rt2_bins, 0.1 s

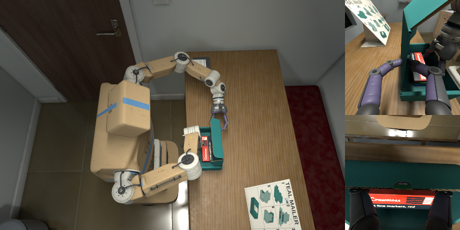R 370 5 18, 14 1 -99, -2 100 0, 105, tips 0 -61 146, 0 61 147. L 486 81 146, 2 -95 -31, -100 -2 0, 3, tips 0 13 141, 0 -6 140. Base. Camera 256 -403 1501, -2 39 -92, 100 0 -3

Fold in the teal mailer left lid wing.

0 128 128 128 128 128 128 42 128 128 128 128 128 128 129 127 128 128 128 128 255 128 124 127 128 132 127 128 128 128
